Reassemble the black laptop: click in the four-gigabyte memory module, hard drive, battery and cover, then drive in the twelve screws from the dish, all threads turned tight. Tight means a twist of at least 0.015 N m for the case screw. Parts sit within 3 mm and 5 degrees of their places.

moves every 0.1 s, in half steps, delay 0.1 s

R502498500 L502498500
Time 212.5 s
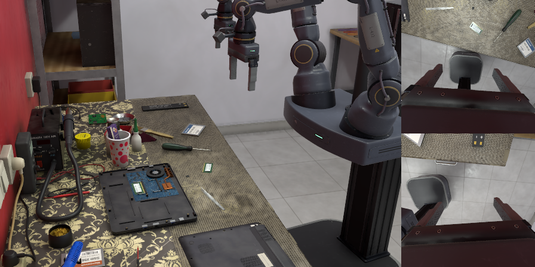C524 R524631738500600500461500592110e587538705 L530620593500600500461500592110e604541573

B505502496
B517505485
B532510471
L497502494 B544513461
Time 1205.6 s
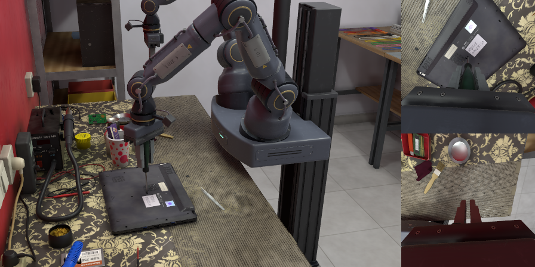C524 R452636704500600500477500597007e520538704 L460663543500600500434500425026e518553537

L504512501500606500500e503518471
L504512499500608500500e505520469
L504512499500610500500e503520471
L504512499500612500500
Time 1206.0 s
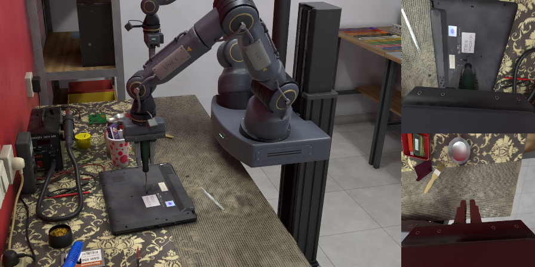C524 R452637704500600500477500597007e519538704 L460663544500600500400500491026e520556532

L504512499500612500500
L504512497502614500500
L504512497502612500500
L504512497500610500500e505524471
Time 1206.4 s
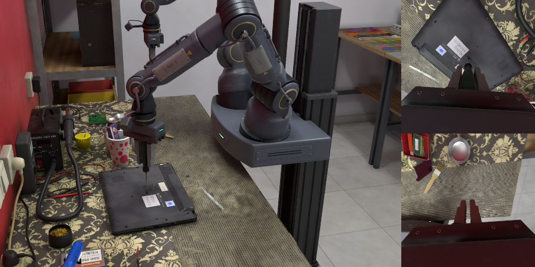C524 R452637704500600500477500597007e519538704 L460663544500600500425500567026e521558527

L504512499500612500500e505526469
L506512497500612500500e506524473
L506512497500614500500e504522475
L504512497500612500500e504524475
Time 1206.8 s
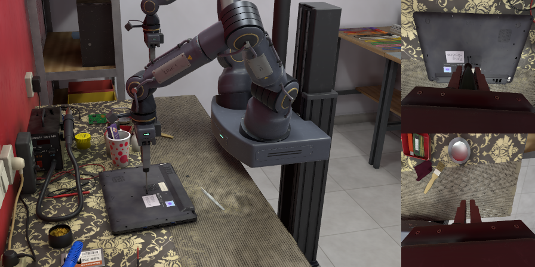C524 R452637704500600500477500597007e520538704 L460663544500600500497500600026e523562522

L504512497500612500500e502526473
L504512497500612500500e502528473
L504512497500610500500e502528475
L502510498500610500500e502528477
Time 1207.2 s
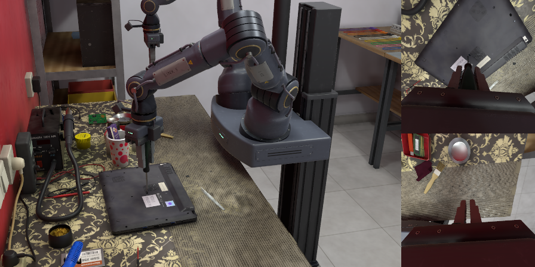C524 R452636704500600500477500597007e519538704 L460663544500600500572500570026e524567517

L502510498500610500500e502528477
L502512498500610500500e502530477
L504512497500612500500e502530477
L504512497500612500500e502530477
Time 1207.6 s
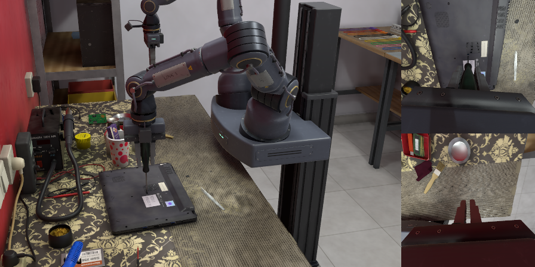C524 R452637704500600500477500597007e520538704 L460663543500600500600500498026e525572513

L502512498500614500500e500532478
L502512498500612500500e501532480
L502512498500614500500e501534482
L502512500500614500500e501534482
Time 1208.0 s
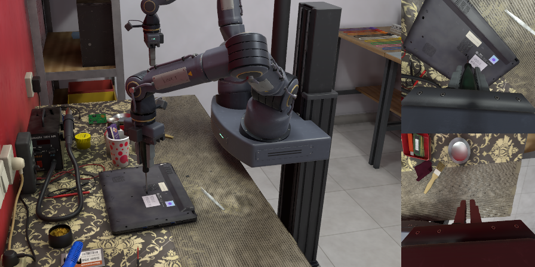C524 R452637704500600500477500597007e519538704 L460663543500600500566500425026e525577510

L502512500500612500500e501534482
L502512500502604500500
L504512497502568500500
L504512497500528500500
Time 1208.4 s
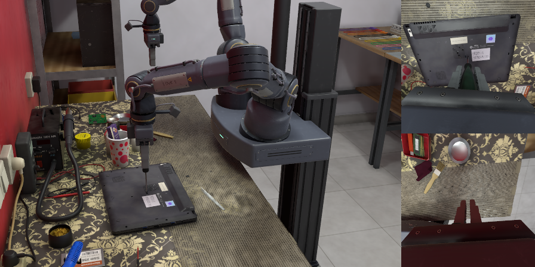C524 R452636704500600500477500597007e520538704 L460663543500600500497500400026e525582507

hold
hold
hold
L504500499
L504488501500498500500
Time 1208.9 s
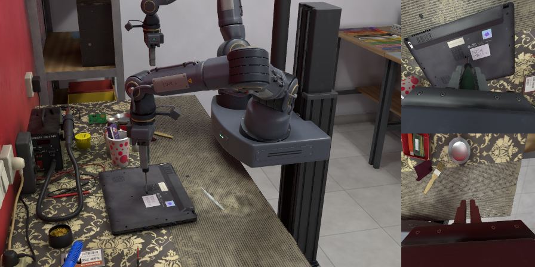C524 R452636704500600500477500597007e520538704 L460663543500600500492500400026e526582507

L505474507500472500500
L507468517500440500500
L508476525500414500500e497468519
L507488529500400500500e493472519
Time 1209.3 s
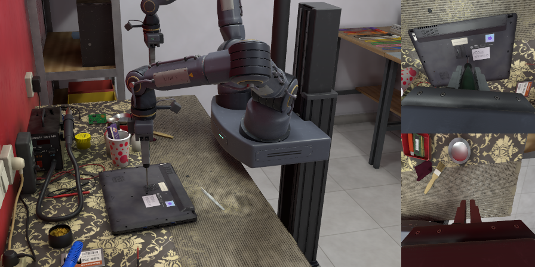C524 R452636704500600500477500597007e520538704 L461658546500600500522500402026e526576510

L507494531500394500500e491470522
L509494531500392500500e492466526
L509494531500392500500e492466528
L511498531500394500500e492470528
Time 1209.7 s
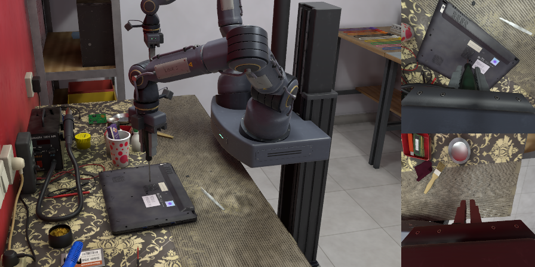C524 R452636704500600500477500597007e520538704 L462657552500600500584500446026e525569516

L509498531500392500500e490472528
L509498531500394500500e490472528
L509498531500394500500e488474528
L509498531500392500500e489474530
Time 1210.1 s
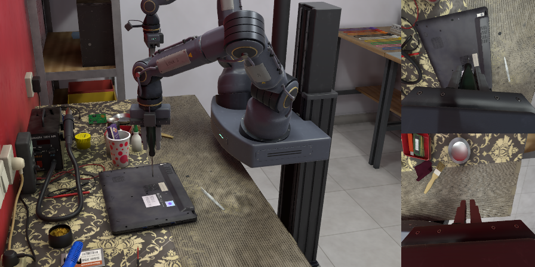C524 R452636704500600500477500597007e520538704 L464657559500600500598500522026e523563522

L510498533500392500500e489476532
L510498533500394500500e491478532
L509500531500392500500e489478532
L507498531500394500500e489478532
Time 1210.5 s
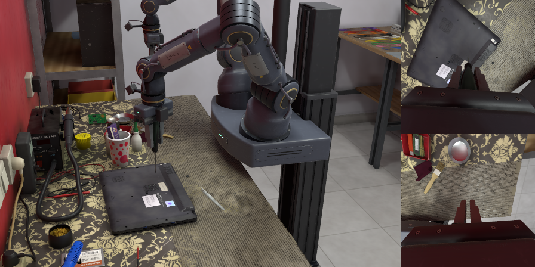C524 R452636704500600500477500597007e520538704 L466657566500600500552500585026e521557529

L507498531500392500500e491480532
L509498531500392500500e491482532
L509498531500392500500e491482532
L507498531500396500500e491482532
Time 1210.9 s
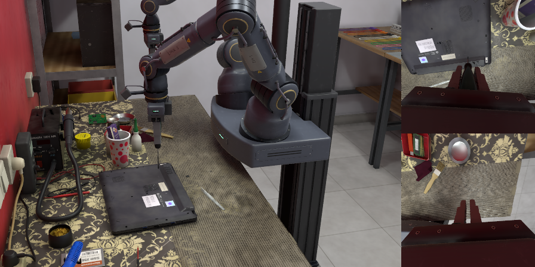C524 R452636704500600500477500597007e520538704 L467657572500600500476500597026e519553536

L507500531500392500500e491484534
L507500529500394500500e493484534
L507498529500394502500e495484533
L509498529500392502500e496484535
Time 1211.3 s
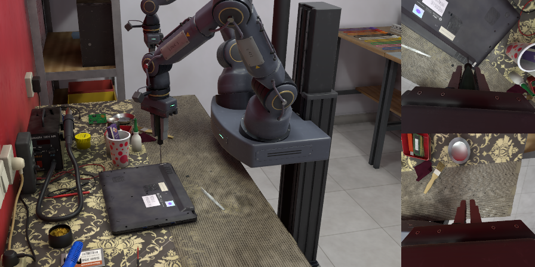C524 R452636704500600500477500597007e520538704 L468657579500600500413500550026e517549543

L509498529500394500500e496486535
L507498529500396500500e494488536
L507498527500400500500e495488533
L508500523500414500500e497490529
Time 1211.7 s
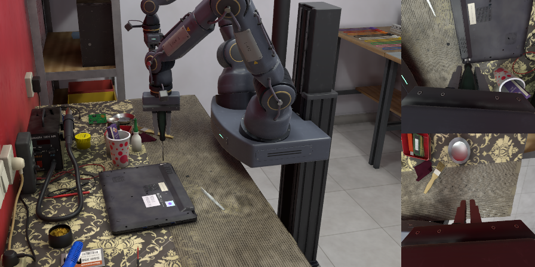C524 R452636704500600500477500597007e520538704 L469657585500600500403500475026e516546551

L506500513500446500500
L503498506
hold
hold
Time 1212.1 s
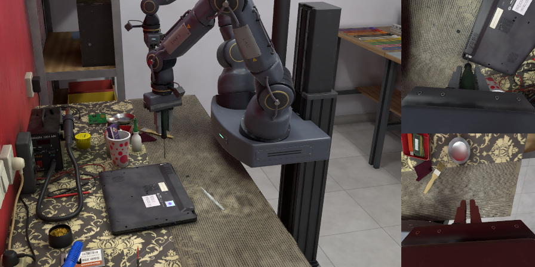C524 R452637704500600500477500597007e520538704 L470657588500600500416500445026e516546553

hold
hold
L502498498500498500500
hold
hold
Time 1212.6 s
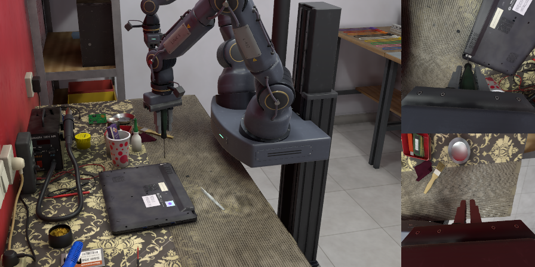C524 R452636704500600500477500597007e520538704 L470657588500600500417500445026e516546553

hold
L500512502500516500500
L500522502500532500500
L500522502500538502500
L502516502500534502500
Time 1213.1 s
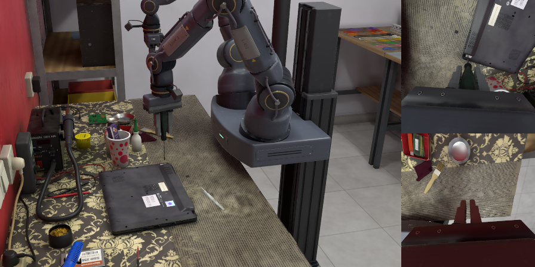C524 R452637704500600500477500597007e520538704 L470660588500600500409500458026e513547553

L502514502500520500500
L502510500500514500500
L502506500500546500500
L502504500500586500500e490518473
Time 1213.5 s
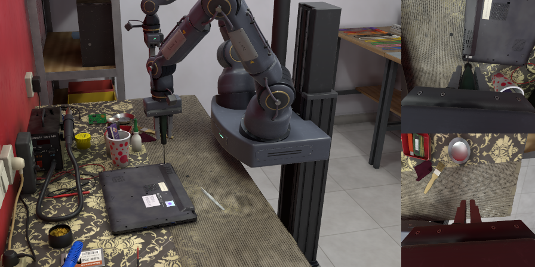C524 R452636704500600500477500597007e520538704 L470662589500600500403500476026e512549552

L502504500500604500500
L502504498500610500500
L504504497500610500500
L504504497500610500500e491524469
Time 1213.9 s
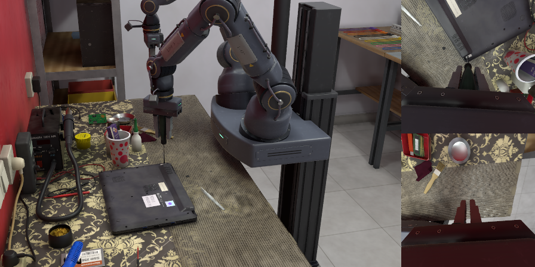C524 R452637704500600500477500597007e520538704 L470662589500600500413500550026e510552546

L504504497500610500500
L504504497500610500500
L504504497500610500500
L504504497500610500500e487528472
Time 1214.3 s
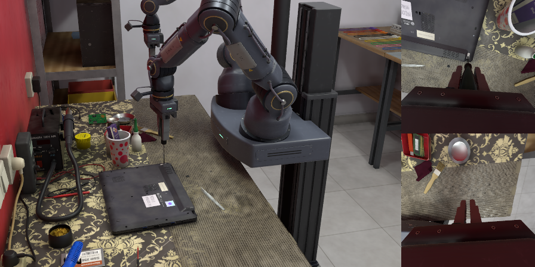C524 R452636704500600500477500597007e520538704 L470662589500600500477500597026e509557540

L504504497500610500500
L504504497498608500500
L504504497498610500500e490530475
L502504498498610498500
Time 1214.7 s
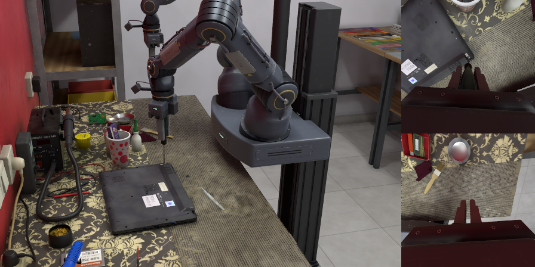C524 R452637704500600500477500597007e519538704 L470662589499600500555500584026e508562534

L502504498500610498500
L502504498500610500500
L504504497500610500500e492534475
L504504497500612500500
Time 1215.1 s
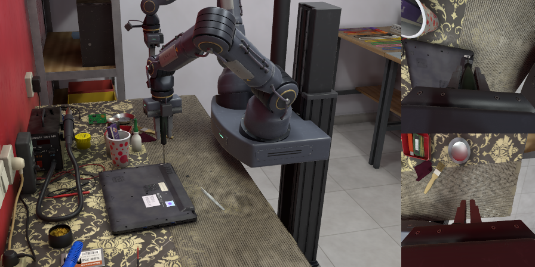C524 R452636704500600500477500597007e520538704 L470662588500600500598500518026e506568529

L502504498500612500500
L502504498500612500500e489534480
L502504498500610500500
L502504498500608500500
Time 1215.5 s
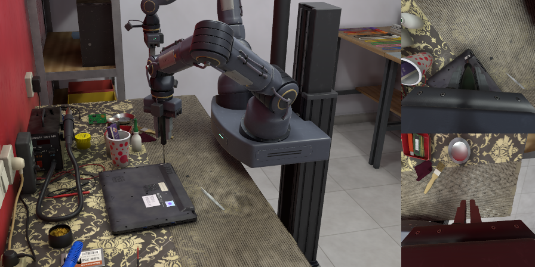C524 R452636704500600500477500597007e520538704 L470662588500600500580500439026e504574525

L504504499500608500500e491534483
L504504499500608500500
L502504498500608500500
L502504498500612500500e491536485
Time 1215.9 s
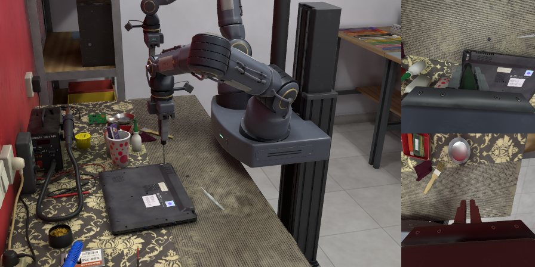C524 R452637704500600500477500597007e520538704 L470662588500600500512500401026e503580522

L502504498500612500500
L502504500500602500500
L504504499498566500500e493522493
L504504497498524500500
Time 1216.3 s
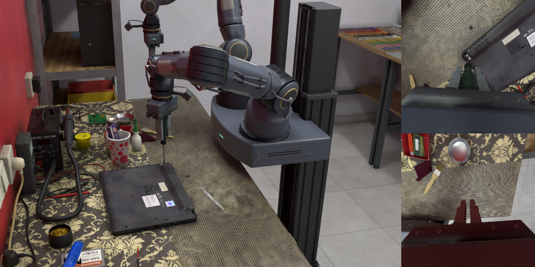C524 R452636704500600500477500597007e520538704 L470662589500600500440500420026e502586520

hold
hold
L502498498
L502494498500492500500
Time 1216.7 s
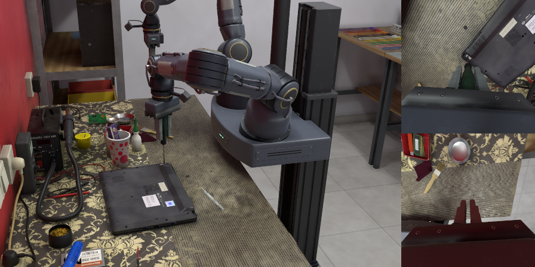C524 R452637704500600500477500597007e520538704 L470662588500600500437500423026e502586519

L502494500500454500500
L504496499500414500500
L504498499500396500500e506472511
L502498500500394500500
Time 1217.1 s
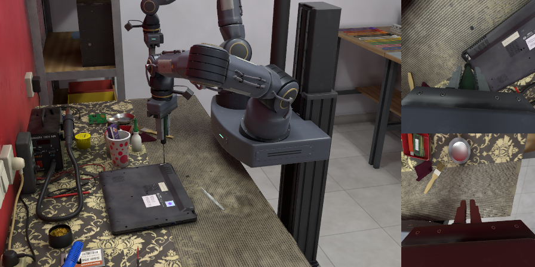C524 R452636704500600500477500597007e520538704 L470662588500600500475500403026e503581521

L502498500500394500500
L502498500500392500500e507472515
L504498499500392500500
L502498500500390500500e507474517
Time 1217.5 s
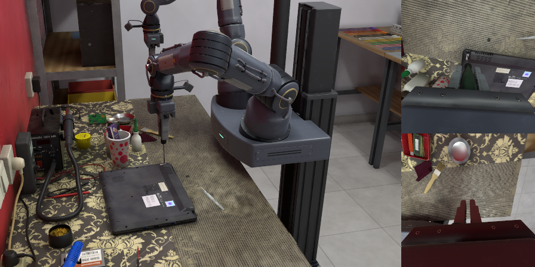C524 R452637704500600500477500597007e520538704 L470662588500600500552500415026e505575524

L502498500500390500500
L502498500500392500500
L502498500500392500500e505472519
L502498502500390500500
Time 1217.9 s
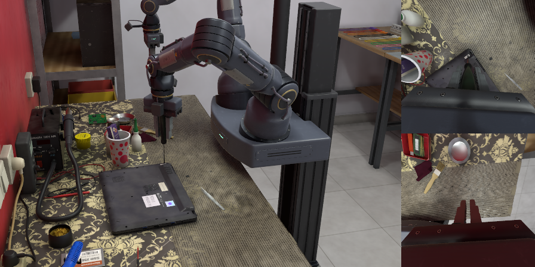C524 R452636704500600500477500597007e520538704 L470662588500600500598500480026e506568528

L502500502500390500500
L502498500500390500500e506476521
L502498500500390500500
L502498500500392500500
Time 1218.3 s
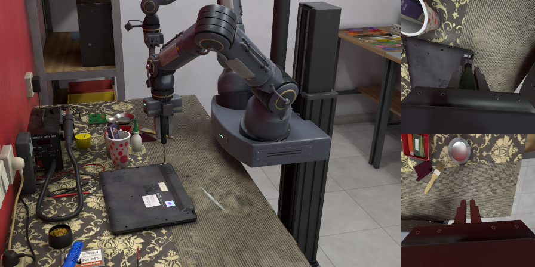C524 R452636704500600500477500597007e520538704 L470662588500600500582500557026e508562533

L502498502500390500500e506478525
L502498500500392500500
L502500500500390500500
L502498500500390500500e504480524
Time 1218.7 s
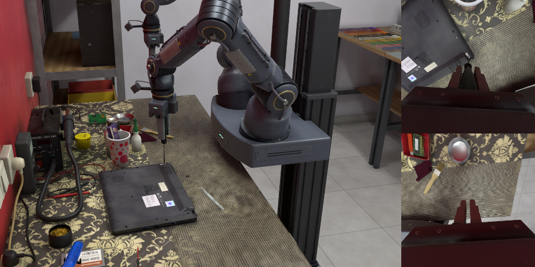C524 R452637704500600500477500597007e520538704 L470662588500600500514500599026e509557539

L502498500500390500500
L500498500500390500500
L500498500500392500500
L502498500500392502500e506484525
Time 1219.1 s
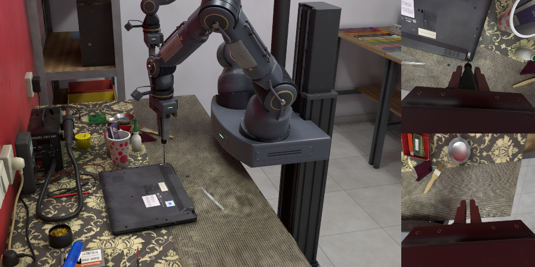C524 R452636704500600500477500597007e520538704 L470662589501600500438500578026e511553545

L502498500500390502500
L502500500500392500500
L502498500500392500500
L502498500500396500500e504488524
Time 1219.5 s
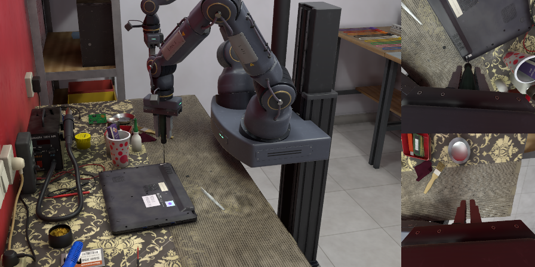C524 R452636704500600500477500597007e520538704 L470662589500600500400500509026e512549551

L502502498500436500500
L502508498
L502508500
L502504500500508500500
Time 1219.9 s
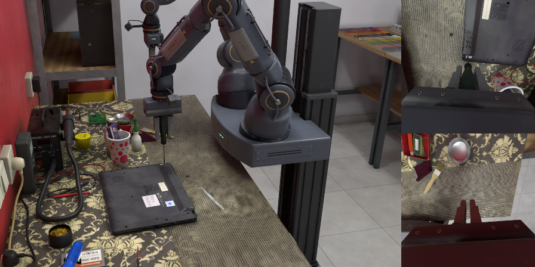C524 R452636704500600500477500597007e520538704 L470662588500600500405500470026e512548553

L502506500500546500500
L502506500500586500500
L504506499500608500500e491520469
L504506499500612500500
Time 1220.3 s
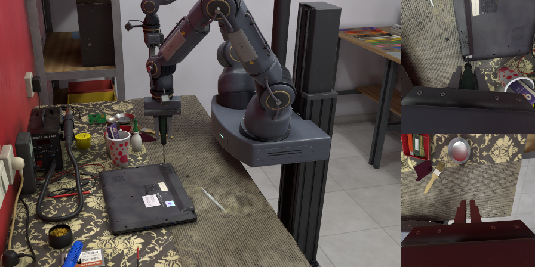C524 R452637704500600500477500597007e519538704 L470662589500600500401500511026e511550549

L504506499500612500500
L504506499500612500500
L504506497500612498500e489526467
L504506497500612498500
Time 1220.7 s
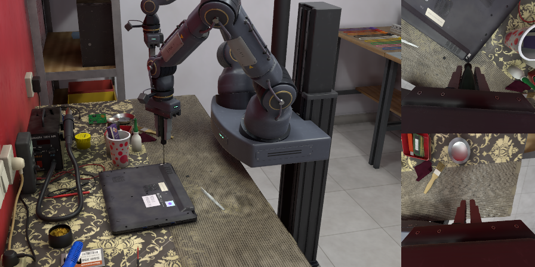C524 R452637704500600500477500597007e520538704 L470662589499600500440500580026e510554543

L504506497500610500500
L504506497500612500500
L504506497500614500500e489530469
L504506497500612500500
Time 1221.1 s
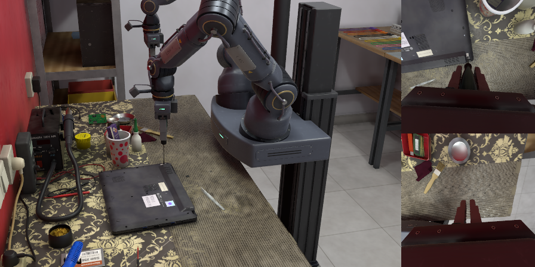C524 R452636704500600500477500597007e520538704 L470662589500600500507500600026e509557539

L504506497498614500500
L504506497498612500500e488532474
L503506495498612500500
L503506495500610500500
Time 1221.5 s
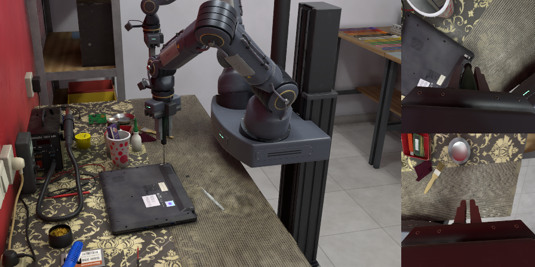C524 R452637704500600500477500597007e520538704 L470662589500600500584500555026e507565532

L501506496500610500500e490532477
L502506498498612500500
L502506498498610500500e489534480
L502506498500610500500
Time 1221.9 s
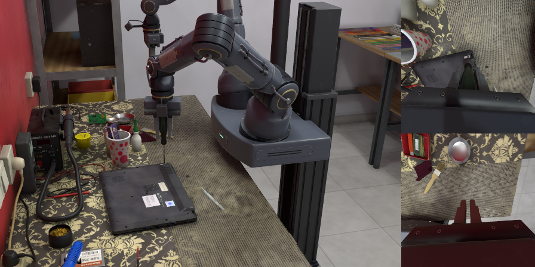C524 R452636704500600500477500597007e520538704 L470662589500600500599500487026e506569528

L502506498500610500500
L502506498500612500500e490536479
L502506498500612500500
L502506498500610500500
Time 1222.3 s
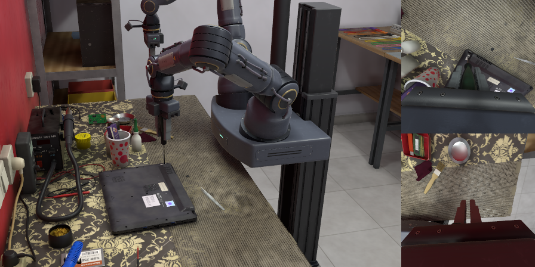C524 R452637704500600500477500597007e520538704 L470663588500600500550500414026e504577524

L502506498500612500500e491536483
L502506498500612500500
L502506498500612500500e491536485
L502506498500602500500
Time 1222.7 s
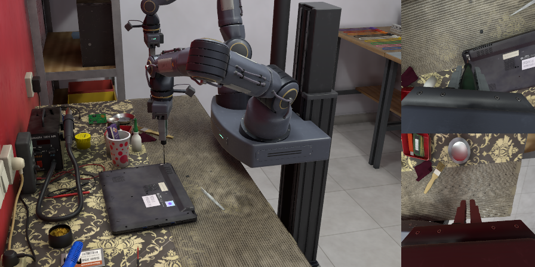C524 R452636704500600500477500597007e520538704 L470663589500600500471500404026e502583521

L502506498500566500500
hold
hold
hold
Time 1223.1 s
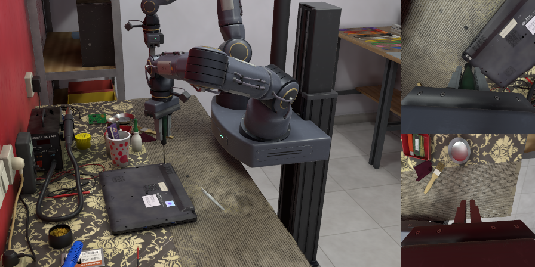C524 R452636704500600500477500597007e520538704 L470663589500600500437500422026e502585520

L504500497
L504494497500494500500
L502492498498456500500e503490504
L502494500498416500500e503480508
L502498500500396500500
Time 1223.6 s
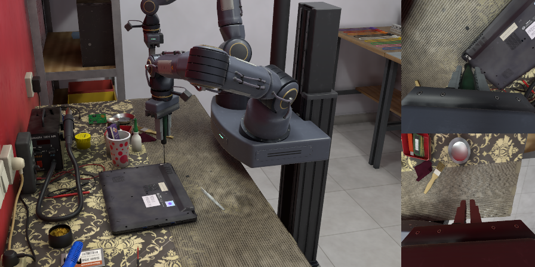C524 R452636704500600500477500597007e520538704 L470662588500600500456500410026e503583521

L502498500500392502500
L502498500500390502500e508470513
L502498500500392500500
L502500500500392500500
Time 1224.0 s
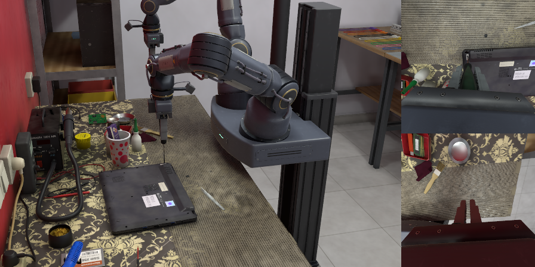C524 R452636704500600500477500597007e520538704 L470662588500600500534500406026e504576524

L502498500500392500500e507474515
L504498499500392500500
L502498500500392500500
L502498502500392500500e505474519
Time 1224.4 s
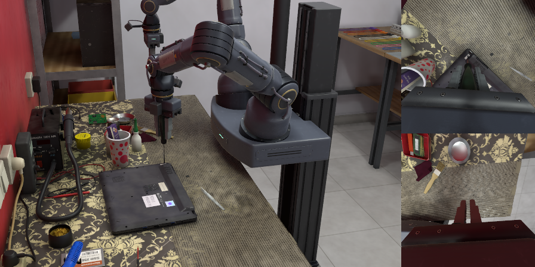C524 R452636704500600500477500597007e520538704 L470662588500600500592500461026e506569528

L502498502500390500500
L502500500500390500500
L502500500500390500500e506474521
L502498500500390500500
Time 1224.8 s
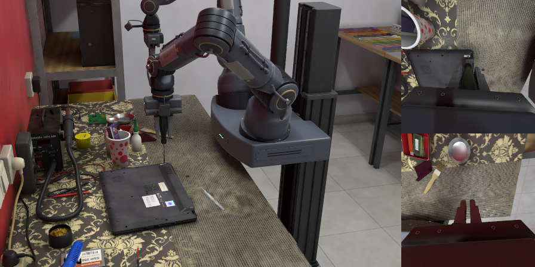C524 R452636704500600500477500597007e520538704 L470662588500600500592500540026e507563532

L502498500500392500500
L502498500500392500500e506478523
L502498502500390500500
L502498500500388500500
